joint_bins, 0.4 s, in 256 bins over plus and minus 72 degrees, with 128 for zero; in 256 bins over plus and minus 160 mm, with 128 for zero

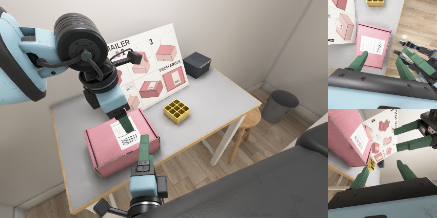R joints 25 5 -70 128 -79 -96 -38, 354 -59 978, 94 -31 -13, 14 2 99, 80. L joints 119 14 -91 98 -83 82 2, 444 -24 1031, 2 -13 -99, -99 -15 -1, 80. Torso joints 451. Base. Camera 159 -28 1363, 61 -24 -76, -36 -93 0

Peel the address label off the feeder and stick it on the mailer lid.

done
